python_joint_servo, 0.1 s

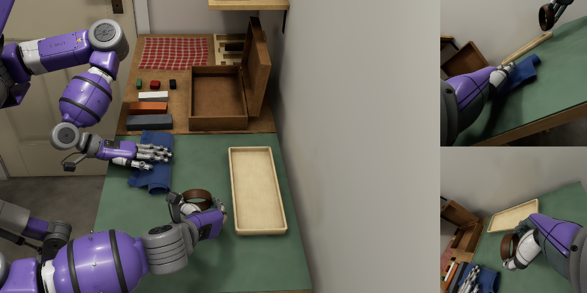R joints 119 54 -83 72 -44 57 -150, 630 -181 938, -26 89 -38, 93 12 -36, 65, tips 15 10 124, 21 89 126, 4 91 126, -13 85 122. L joints 138 16 -121 135 32 -100 135, 468 18 821, 38 0 -93, -92 -12 -37, 29, tips 56 -104 74, 27 -143 97, 5 -154 102, -18 -145 98. Torso joints 283. Base. Camera 649 -789 1634, 4 75 -66, 100 -4 2
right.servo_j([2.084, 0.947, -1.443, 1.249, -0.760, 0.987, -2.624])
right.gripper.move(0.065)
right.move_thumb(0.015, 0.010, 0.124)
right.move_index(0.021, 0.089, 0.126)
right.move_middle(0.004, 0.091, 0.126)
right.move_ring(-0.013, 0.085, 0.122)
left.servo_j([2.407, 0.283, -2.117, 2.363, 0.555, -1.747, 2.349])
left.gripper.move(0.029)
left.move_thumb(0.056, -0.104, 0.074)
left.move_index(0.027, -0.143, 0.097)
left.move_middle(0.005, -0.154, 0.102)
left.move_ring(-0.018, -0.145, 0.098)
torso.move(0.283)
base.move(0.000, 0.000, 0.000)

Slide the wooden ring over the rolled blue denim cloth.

right.servo_j([2.083, 0.947, -1.443, 1.248, -0.760, 0.987, -2.624])
right.gripper.move(0.050)
right.move_thumb(0.016, 0.025, 0.123)
right.move_index(0.020, 0.080, 0.126)
right.move_middle(0.005, 0.085, 0.125)
left.servo_j([2.400, 0.275, -2.118, 2.341, 0.554, -1.746, 2.347])
left.gripper.move(0.030)
left.move_middle(0.005, -0.155, 0.101)
